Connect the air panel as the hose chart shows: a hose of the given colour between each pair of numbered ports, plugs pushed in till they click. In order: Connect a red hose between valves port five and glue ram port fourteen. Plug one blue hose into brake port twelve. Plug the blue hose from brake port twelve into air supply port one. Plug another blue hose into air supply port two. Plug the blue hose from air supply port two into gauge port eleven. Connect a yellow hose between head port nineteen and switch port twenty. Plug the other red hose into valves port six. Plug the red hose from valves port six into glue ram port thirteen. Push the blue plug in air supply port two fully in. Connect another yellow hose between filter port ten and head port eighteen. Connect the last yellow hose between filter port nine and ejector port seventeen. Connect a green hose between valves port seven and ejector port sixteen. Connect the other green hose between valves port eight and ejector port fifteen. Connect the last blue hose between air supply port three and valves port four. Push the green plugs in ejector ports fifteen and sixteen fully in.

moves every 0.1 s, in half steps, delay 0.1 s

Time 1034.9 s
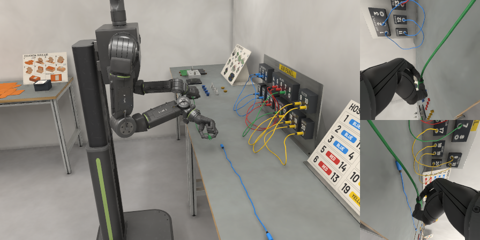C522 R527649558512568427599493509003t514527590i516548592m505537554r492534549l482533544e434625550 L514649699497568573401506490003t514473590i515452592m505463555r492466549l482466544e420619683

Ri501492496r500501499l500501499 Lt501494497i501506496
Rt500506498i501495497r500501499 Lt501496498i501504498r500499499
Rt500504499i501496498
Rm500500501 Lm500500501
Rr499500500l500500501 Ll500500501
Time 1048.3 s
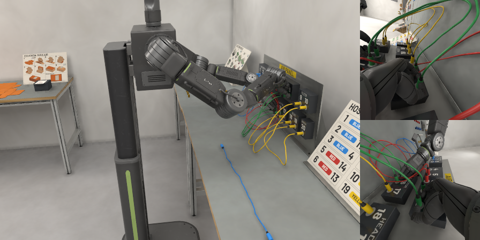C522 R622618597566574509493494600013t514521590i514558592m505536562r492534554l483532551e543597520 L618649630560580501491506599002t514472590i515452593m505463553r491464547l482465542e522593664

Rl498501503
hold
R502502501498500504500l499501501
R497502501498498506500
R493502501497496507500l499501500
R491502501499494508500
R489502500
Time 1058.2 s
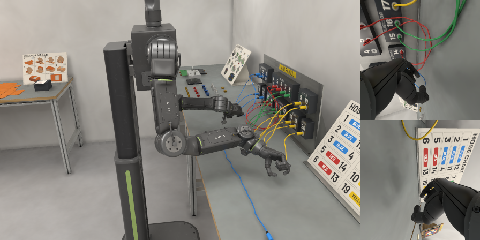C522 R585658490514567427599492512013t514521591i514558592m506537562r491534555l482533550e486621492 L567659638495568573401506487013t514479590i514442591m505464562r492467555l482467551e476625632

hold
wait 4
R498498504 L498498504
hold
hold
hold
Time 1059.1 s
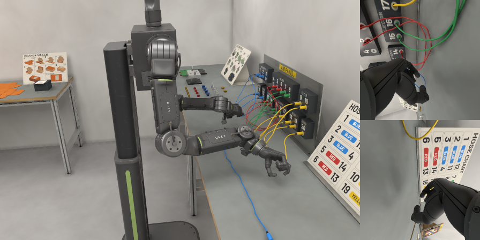C522 R585658490514567427599492512013t514521591i514558592m506537562r491534555l482533550e486621493 L567659638495568573401506487013t514479590i514442591m505464562r492467555l482467551e476625632

L497500501
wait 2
B499497500
B495490500
B489479500
B483467500
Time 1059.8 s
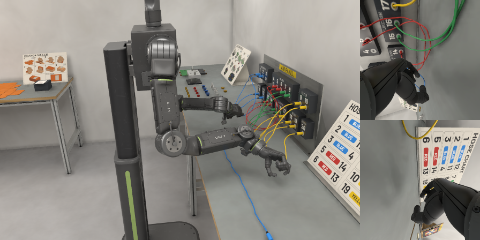C522 R585658489514567427599493512013t514521591i514558592m506537562r491534555l482533550e485621491 L567659638495568573401506487013t514479590i514442591m505464562r492467555l482467551e475625630

B479457500
B475450500
B472445501
B471442501
B471442500
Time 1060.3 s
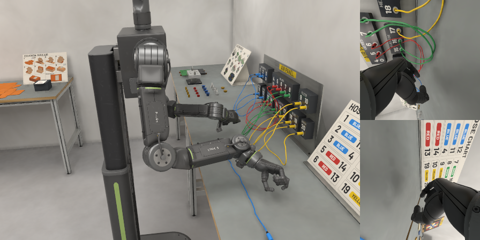C522 R575658464514567427599492512013t514521591i514558592m506537562r491534555l482533550e476621467 L557659613495568573401506487013t514479590i514442591m505464562r492467555l482467551e466625606

B472444500
B474448500
B477455500
B482464500
B488475501
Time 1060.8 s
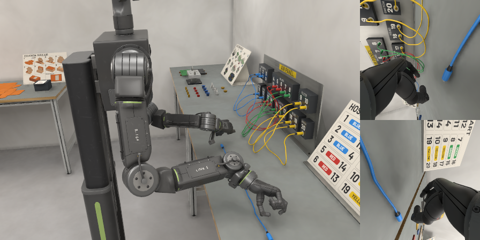C522 R564658434514567427599492512013t514521591i514558592m506537562r491534555l482533550e465621438 L545658583495567574401506487013t514479590i514442591m505464562r492467555l482467551e455625577

B493486501
hold
hold
hold
hold
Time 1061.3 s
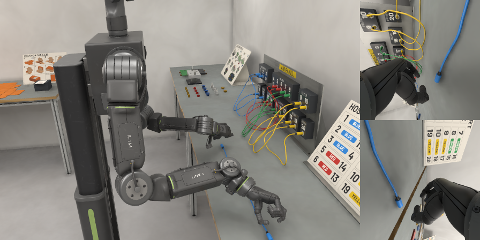C522 R561658428514567427599492513013t514521591i514558592m506537562r491534555l482533550e462621431 L542659576495568573401506487013t514479590i514442591m505464562r492467555l482467551e452625570

hold
hold
hold
hold
R494516500 L501516498
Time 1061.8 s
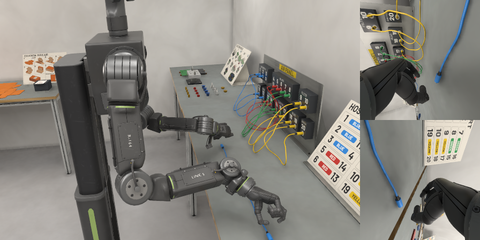C522 R561658428514567427599492512013t514521591i514558592m506537562r491534555l482533550e462621430 L542659576495568573401506487013t514479590i514442591m505464562r492467555l482467551e452625569

R489532495500502500500 L500530494500502500500
R487548495 L502544490
R487552495500504500500 L502550490500504500500
R490548498 L500546494
R494540500 L499538497
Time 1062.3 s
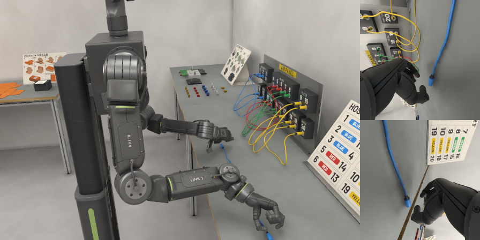C522 R560664427513567427599493511013t514521591i514558592m506537562r491534555l482533550e462621432 L543665575495567574401506488013t514479590i514442591m505464562r492467555l482467551e453625568

R497530501 L497530501
R497522501 L497522501
hold
hold
R498502499 Lt501500501
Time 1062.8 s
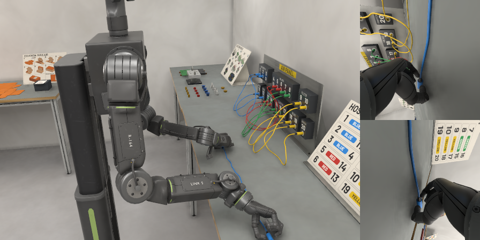C522 R559670427513567427599493511013t513522590i514558592m506537562r491534555l482533550e462622434 L543671575496568574401506489013t514479590i514442591m505464562r492467555l482467551e453625568

hold
Rt502499501
hold
Lt502501501
R499502502t503499501
R498502504 Lt503501502
hold
Rt504499501
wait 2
Rt503504501i501495500 Lt502496500i501505500
Rt502504501i500495500
Rt502504500i500495500
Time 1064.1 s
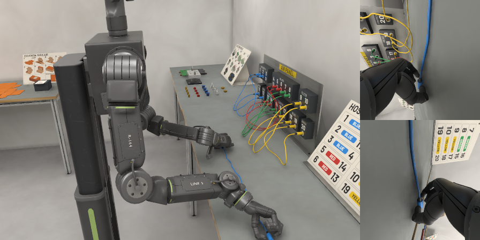C522 R559671427513567427599493511013t513522590i514558592m506537562r491534555l482533550e462622434 L543671574496568573401506489013t513478590i514442591m505464562r492467555l482467551e454625568

Ri500495500 Lt501497500i500505500
Ri501495500 Li500505500
Rt502502500i501495500 Lt501498500i500505500
Rt502503500i501494499 Lt501497500i500505500
Rt501503500i501494499
